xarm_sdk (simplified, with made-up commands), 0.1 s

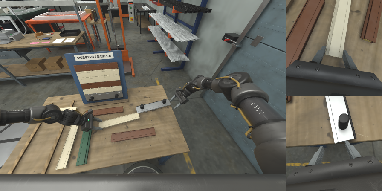R 612 -256 18, -15 52 -84, 96 28 0, 68. L 427 311 19, 16 -54 -83, -96 -29 0, 55. Base. Head 0 49. Camera 128 0 678, 66 0 -75, 0 -100 0
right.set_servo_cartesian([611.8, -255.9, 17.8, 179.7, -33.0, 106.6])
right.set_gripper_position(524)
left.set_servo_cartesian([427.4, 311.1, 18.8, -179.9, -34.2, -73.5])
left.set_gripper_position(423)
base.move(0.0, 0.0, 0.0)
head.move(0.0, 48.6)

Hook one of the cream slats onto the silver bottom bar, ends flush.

right.set_servo_cartesian([611.8, -255.8, 17.7, 179.7, -33.0, 106.6])
left.set_servo_cartesian([430.5, 301.2, 18.6, -179.9, -34.4, -73.5])
left.set_gripper_position(347)
